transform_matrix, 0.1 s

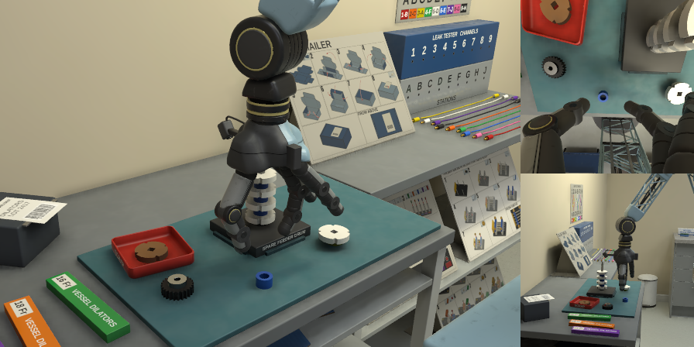R 517 133 96, 0 0 -100, -1 -100 0, 59, tips 0 -42 175, 30 125 157, 0 40 178, -30 124 157. Camera -60 639 505, 70 -60 -38, -65 -76 2
matrix: 1.000 -0.010 0.001 0.517 -0.010 -1.000 0.000 0.133 0.001 0.000 -1.000 0.096; gripper: 0.059; thumb: 0.000 -0.042 0.175; index: 0.030 0.125 0.157; middle: 0.000 0.040 0.178; ring: -0.030 0.124 0.157

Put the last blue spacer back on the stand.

matrix: 1.000 -0.009 0.000 0.505 -0.009 -1.000 0.004 0.142 0.000 -0.004 -1.000 0.070; gripper: 0.060; index: 0.030 0.124 0.157; ring: -0.030 0.124 0.158
